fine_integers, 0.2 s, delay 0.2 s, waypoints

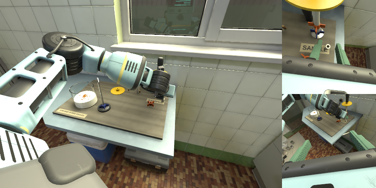R 434 -57 288, 22 89 -39, 98 -21 5, 110. L 679 305 72, 66 24 -71, 34 -94 0, 38. Base. Camera 214 58 433, 62 54 -58, 66 -75 0
43354,-5686,28822,-16820,-13939,-11524,11000,67916,30467,7211,-27478,-4889,-11331,3756,0,0,0

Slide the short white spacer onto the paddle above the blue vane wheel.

43367,-5679,28818,-16821,-13939,-11523,11000,68783,30690,3811,-27477,-4881,-11327,3756,-9,20,2
